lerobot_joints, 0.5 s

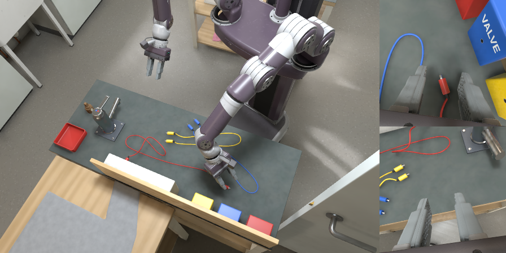R joints 28 32 4 139 133 37 6, 436 -276 185, 63 16 -76, 25 -97 0, 34. L joints -10 50 50 32 137 -56 117, 570 228 77, 9 55 -83, 99 -16 0, 45. Torso joints 807. Base. Camera 828 395 1163, -28 -36 -89, -66 75 -9
{"right_j1.pos": 27.7, "right_j2.pos": 31.8, "right_j3.pos": 4.4, "right_j4.pos": 138.5, "right_j5.pos": 133.2, "right_j6.pos": 36.6, "right_j7.pos": 6.0, "right_grip.pos": 36, "left_j1.pos": -9.7, "left_j2.pos": 50.1, "left_j3.pos": 50.0, "left_j4.pos": 32.2, "left_j5.pos": 137.5, "left_j6.pos": -56.1, "left_j7.pos": 117.3, "left_grip.pos": 48, "t1.pos": 806.8, "forward.pos": 0.0, "left.pos": 0.0, "turn_left.pos": 0.0}

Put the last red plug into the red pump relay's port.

{"right_j1.pos": 28.3, "right_j2.pos": 31.2, "right_j3.pos": 3.3, "right_j4.pos": 139.7, "right_j5.pos": 131.5, "right_j6.pos": 36.1, "right_j7.pos": 7.3, "right_grip.pos": 36, "left_j1.pos": -11.1, "left_j2.pos": 77.2, "left_j3.pos": 26.6, "left_j4.pos": 18.0, "left_j5.pos": 141.6, "left_j6.pos": -75.7, "left_j7.pos": 124.4, "left_grip.pos": 48, "t1.pos": 803.3, "forward.pos": 0.0, "left.pos": 0.0, "turn_left.pos": 0.0}
